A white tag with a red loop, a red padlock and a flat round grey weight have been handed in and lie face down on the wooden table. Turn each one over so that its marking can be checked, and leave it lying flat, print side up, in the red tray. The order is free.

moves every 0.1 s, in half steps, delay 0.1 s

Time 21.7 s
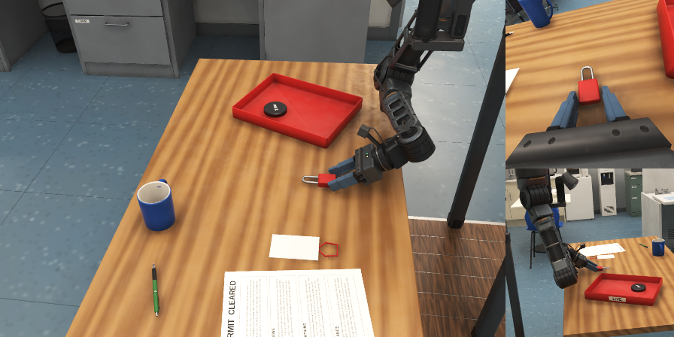C540 R543713496418556513516499599045e599684577

hold
R502496501500500500497
hold
R500498500500500500497
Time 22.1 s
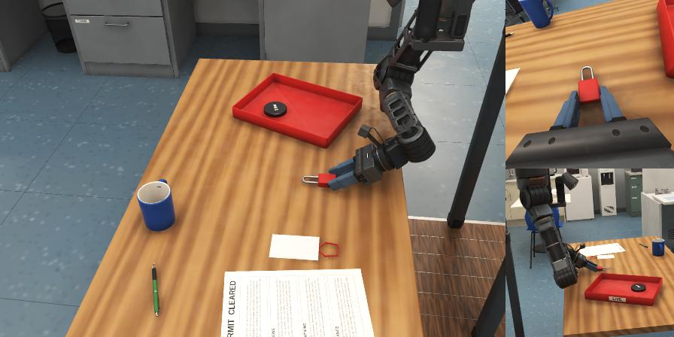C540 R543713496418555513516500599039e599684577

hold
hold
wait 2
R501470503492506502500
R495442507482514502500
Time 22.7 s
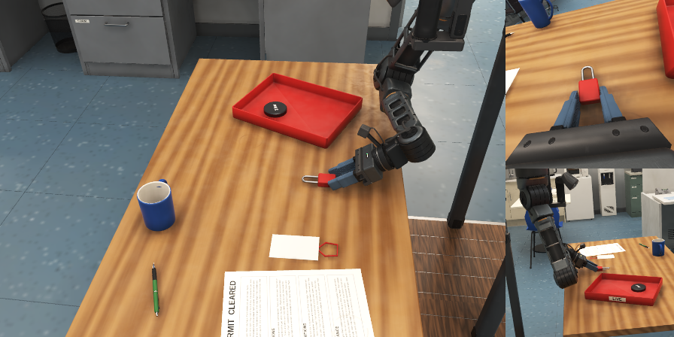C540 R543709496418555514519504598038e599684577

R484416520464528507500e523508494
R472406534449542511500e536512491
R465414547440552512500e538510490
R461430553437556515500e538508490
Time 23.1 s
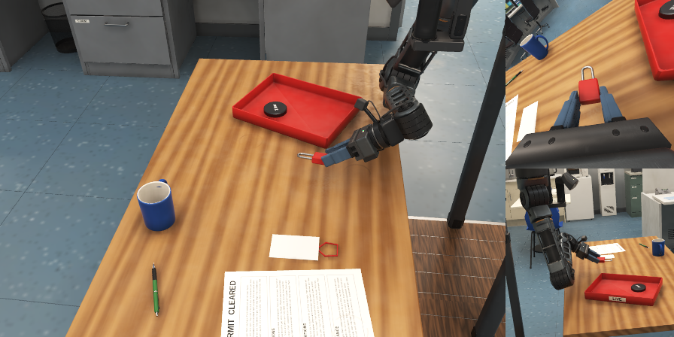C540 R538693502419556517542535584038e605686576

R460450565436556519500e538504502
R462462573436556519500e540502513
R467472584436556519500e543496522
R468478592435556521500e548494526
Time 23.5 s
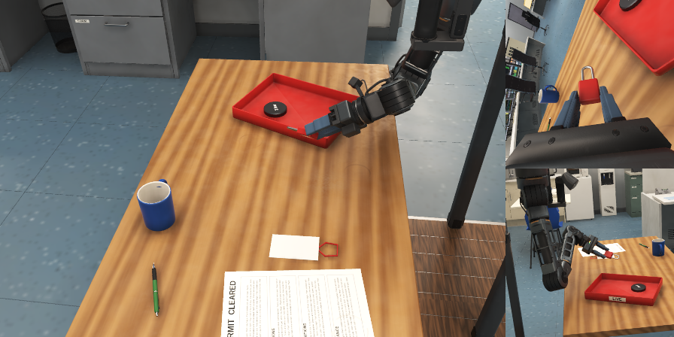C540 R529685517420556524560571536038e614686577

R471486599436556522500e553492529
R473492606437556525500e546484539
R476496609437556525500e545480543
R477498611439554526500e552486526
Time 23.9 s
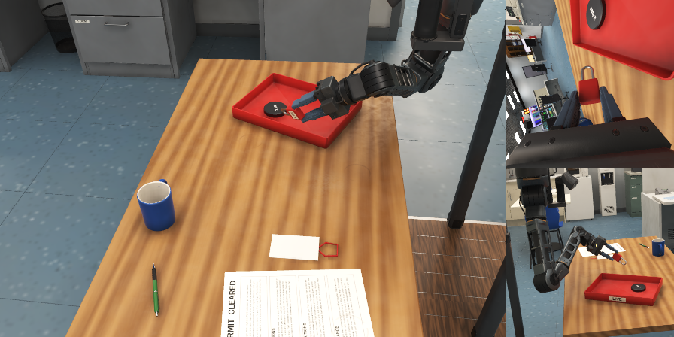C540 R523684540422555530549583475038e624683585

R481500608439554526500e561494503
R484500608439556528500e562500487
R488502606440556531500e557504476
R493502605440556531500e552508467
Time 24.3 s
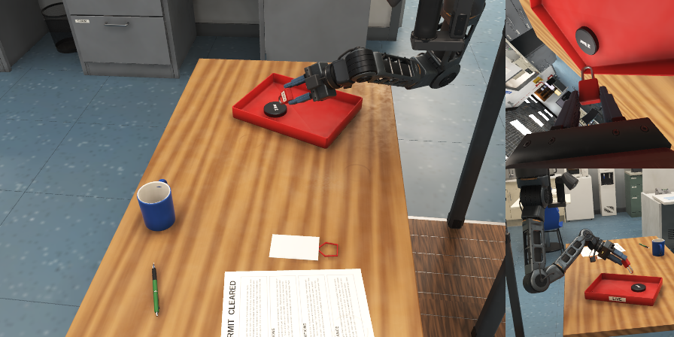C540 R519685562425555537513567427038e636683583

R503504604440554531500e549508464
R512506598441554532500e546506461
R522512598443556534500e547506460
R525518590446552533500e543504459
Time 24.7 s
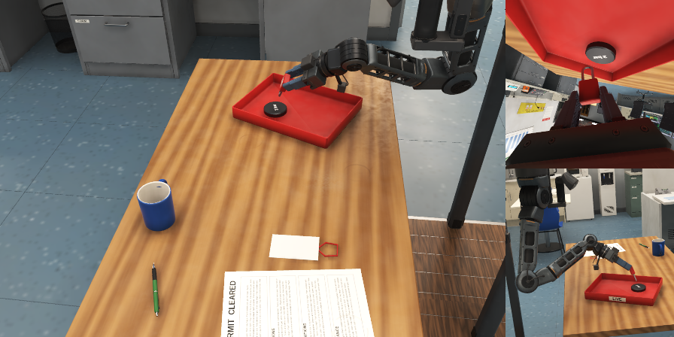C540 R521687584428555543467527410038e647685575

R523534572456542528500e539498476
R517544546472528520500e532488503
R511542520487514508500e523488513
R511532502494504501500e514492507
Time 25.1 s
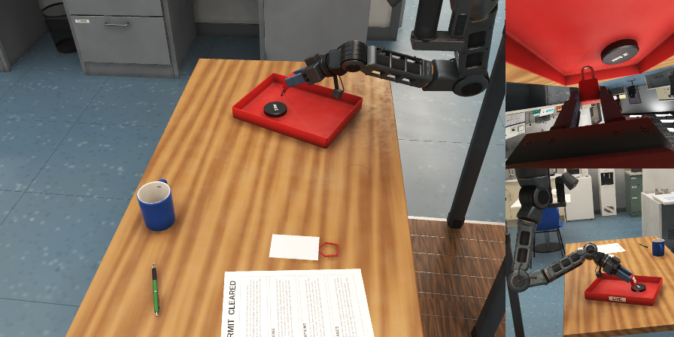C540 R524696595430555546445500416038e653683574

R517524490495500494500
R526520484490500483500
R526520484483500471500
R523518484479498466500
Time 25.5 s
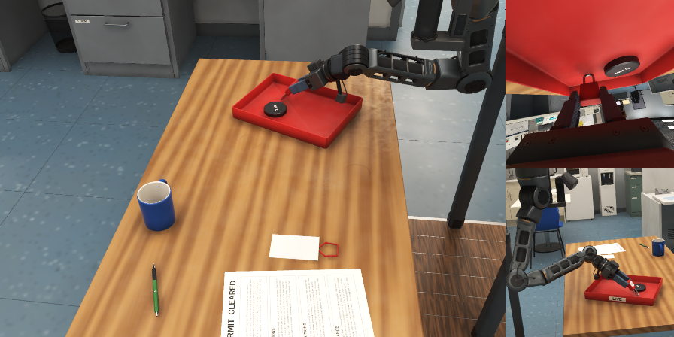C540 R529701593437565542445500417038e653683575

R520518485476498464500
R518520488474500463500e440524481
R515520489476500461500e430528471
R515520489477500462500e427526469
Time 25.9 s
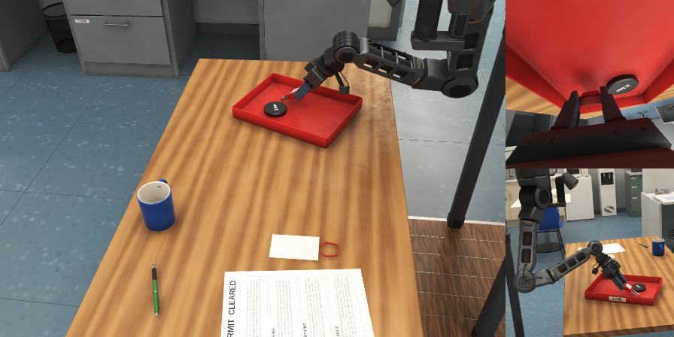C540 R533707590460588526445500416038e642687572

R516520491477500462500e423526464
R513520492476500464500e417522458
R510520492476500464500e420516462
R512522494477500467500e436504495
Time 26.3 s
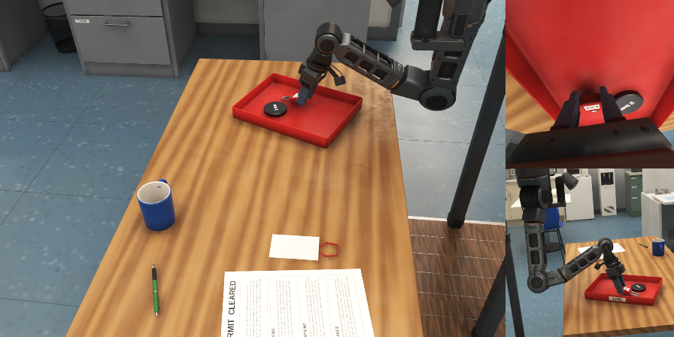C540 R535711588481597512445500416038e625691565

R510520492480500469500e467482562
R507514497485500475515e488462613
R503506502490500483500e495462599
R503504502e501478552
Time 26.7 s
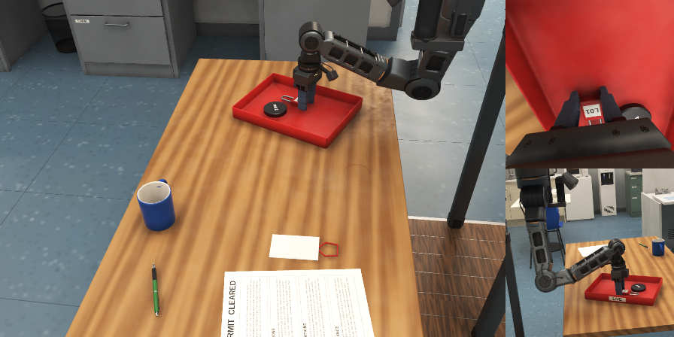C540 R536714587500600501446500416038e620686581

Re505490521
hold
R502498501
hold
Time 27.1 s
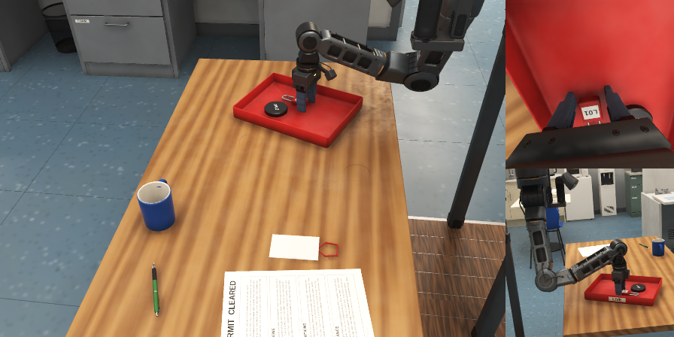C540 R536714588500600500445500416053e621684583

hold
R497468498506496512500e515486527
R491436496516488523534e525466563
R475418487526468530500e517440595
R456416472532446532500e497436593
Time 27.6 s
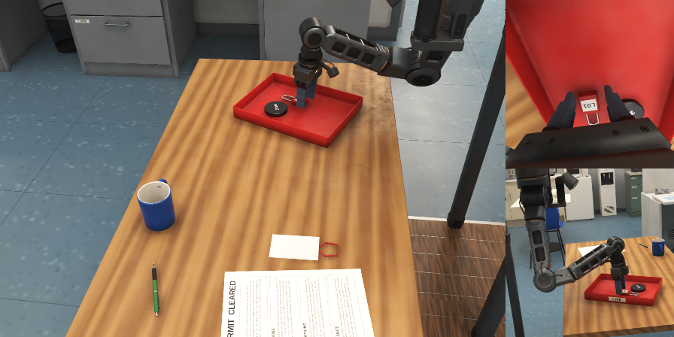C540 R534706587489599507451501413053e624678595

R442432460535430527500e471442577
R436456451536424518500
R438470438539422510500
R444478423542422507500
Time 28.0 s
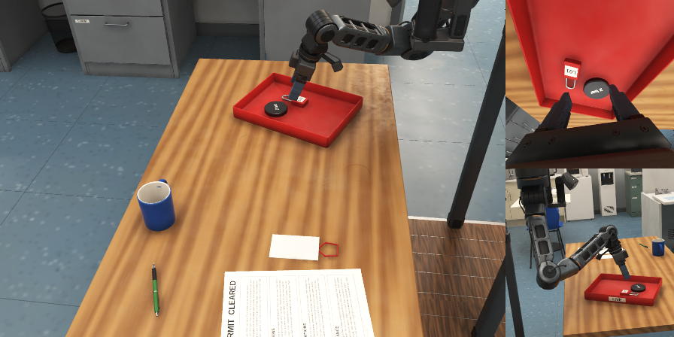C540 R521694578466592521498521402078e614666609

R450486407543422505500
R455490396542424502500
R457492386546426500500
R460494382549430500500e360448481
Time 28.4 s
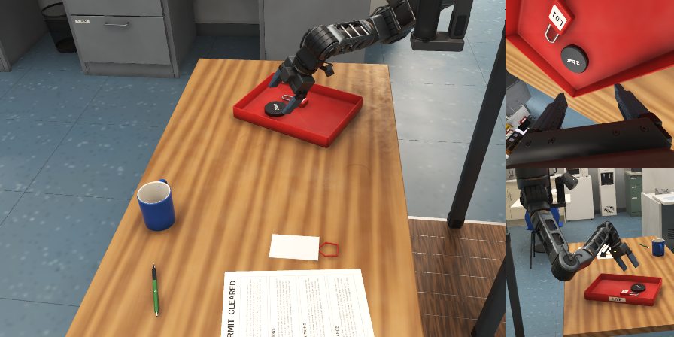C540 R509692555449582525552553433087e591656612

R463496377549432500500
R465496374547434498500
R471498373547438498500
R475498374549440500500
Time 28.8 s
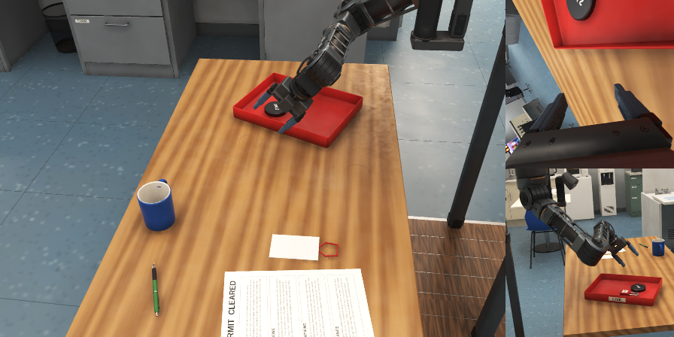C540 R502691532439574526572566480087e561646600

R484500372550442498500e380456393
R492502371550444498500e392456382
R499504371550446498500
R509506370550448498500
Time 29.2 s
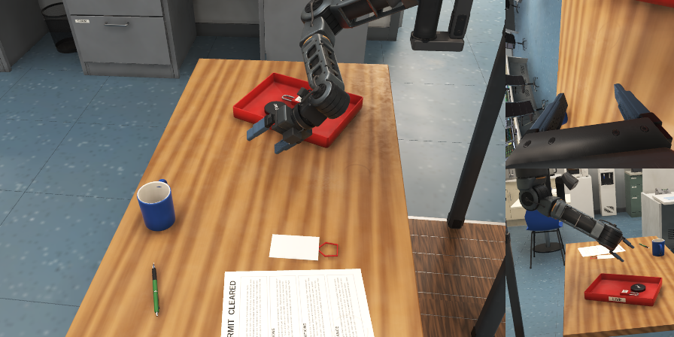C540 R499692504429566524569562536087e539638575

R522508372550450498500
R533508377548454497500
R546512381546456497500e471480359
R558516384543460498500
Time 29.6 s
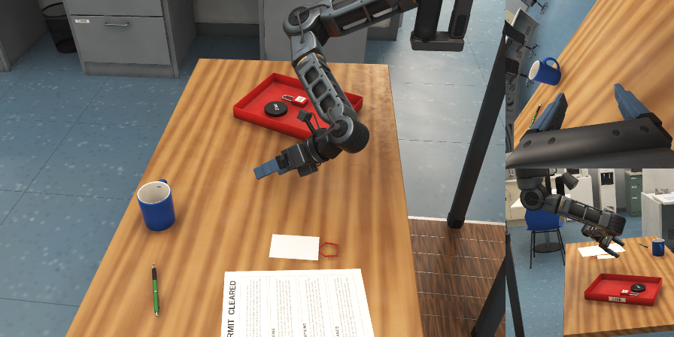C540 R504694477422559521550540577087e529633545

R566520390538464497500
R568526394537466496500
R568534398536468498500
R562538409530472499500
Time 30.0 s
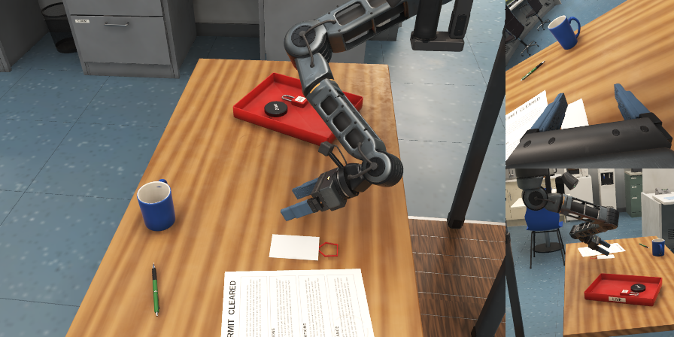C540 R517700453418555516528513595087e532634517

R552542431520480499500
R539538454510488500500
R519522479
R509506494500498500500
